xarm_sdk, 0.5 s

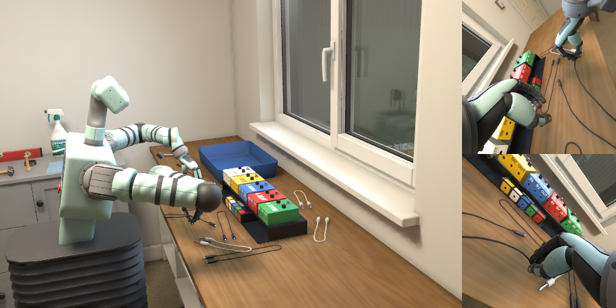R 393 -61 65, -1 1 -100, 99 -14 -1, 5, tips 13 29 105, 19 46 105, 6 47 106. L 438 118 134, 0 0 -100, -65 76 0, 20, tips 12 -23 105, 20 -55 105, 5 -55 105. Base. Camera 58 -1715 804, 27 92 -29, 95 -30 -5
right.set_servo_cartesian([392.8, -61.0, 65.5, -179.6, -0.2, 81.7])
right.set_gripper_position(52)
right.move_thumb(12.9, 29.2, 104.8)
right.move_index(19.4, 46.2, 105.2)
right.move_middle(5.9, 47.3, 105.8)
left.set_servo_cartesian([438.4, 118.2, 133.7, 180.0, -0.3, -139.6])
left.set_gripper_position(209)
left.move_thumb(12.4, -23.1, 104.6)
left.move_index(20.1, -55.5, 105.3)
left.move_middle(5.3, -55.4, 104.9)
base.move(0.0, 0.0, 0.0)

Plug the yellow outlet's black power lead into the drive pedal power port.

right.set_servo_cartesian([393.0, -61.0, 65.3, -179.4, -0.1, 81.9])
right.set_gripper_position(0)
right.move_thumb(15.4, 50.6, 96.4)
right.move_index(18.0, 37.5, 101.8)
right.move_middle(4.4, 37.3, 101.3)
left.set_servo_cartesian([440.8, 84.3, 111.4, 180.0, -0.2, -176.1])
left.set_gripper_position(213)
left.move_thumb(12.3, -22.7, 104.9)
left.move_index(20.3, -56.1, 105.3)
left.move_middle(5.3, -55.2, 105.8)
